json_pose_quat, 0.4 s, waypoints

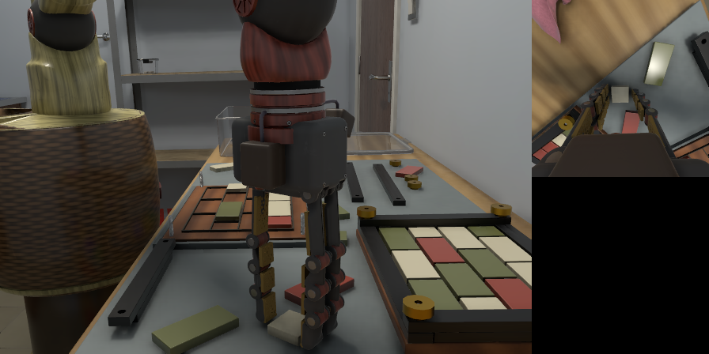R 272 -739 38, 0 -1 -100, -59 81 0, 48. Camera 140 -1132 268, 26 93 -24, 96 -28 -3
{"arm": {"position": [0.272, -0.739, 0.038], "rotation": [0.001, 0.309, -0.951, 0.003], "gripper": 0.048}}

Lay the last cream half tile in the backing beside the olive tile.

{"arm": {"position": [0.272, -0.740, 0.039], "gripper": 0.022}}
